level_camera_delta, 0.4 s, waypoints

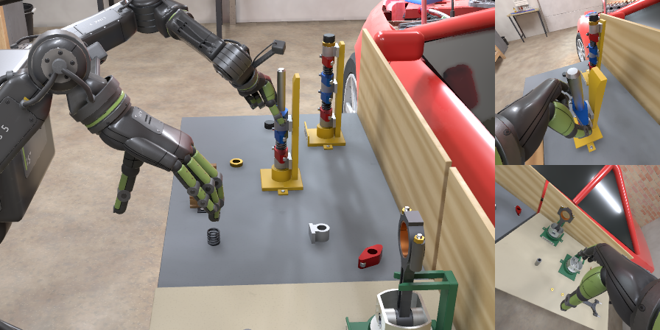R -108 438 747, 0 100 0, 100 0 2, 96, tips 15 -12 123, 21 106 124, 4 106 125, -13 107 122, -28 104 102. L 65 634 1496, 48 88 1, 2 0 -100, 46, tips 16 -4 125, 16 -85 126, 6 -45 63, -10 -43 56, -22 -42 51. Base. Camera 816, -1 46 89, 100 2 0

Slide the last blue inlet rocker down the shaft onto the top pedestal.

R500500500500500500500 L500500500500500500511t499508500i499489500m500501505r500501502l500502504 B500500500
